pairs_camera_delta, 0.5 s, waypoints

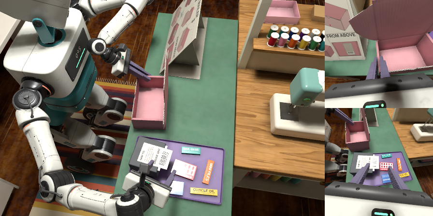R -2 204 875, 30 -17 94, 91 36 -22, 70. L -66 -136 1157, 72 38 58, -6 87 -50, 9. Base. Camera 1016, -2 -49 -87

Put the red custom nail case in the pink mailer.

R: position x=+0 y=+0 z=+0 | L: position x=-1 y=+0 z=+0 rotation rx=+0.0 ry=-0.4 rz=-0.3 grip=-8 | base forward=+0 left=+0 turn_left=+0.0
